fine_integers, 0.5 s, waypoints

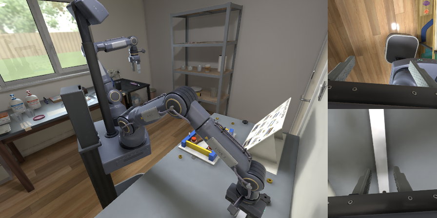R 257 -707 36, 0 0 -100, -21 98 0, 43. L 310 318 415, 0 0 -100, 0 -100 0, 110. Base. Camera -112 -847 653, 44 78 -44, 85 -52 -6
25664,-70682,3587,3283,-31243,4,4344,31043,31814,41461,31415,0,-29,11000,0,0,0

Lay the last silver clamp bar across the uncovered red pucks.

25768,-70673,2847,3207,-31239,-19,4344,31061,31802,41456,31407,-1,-17,11000,7,-1,3
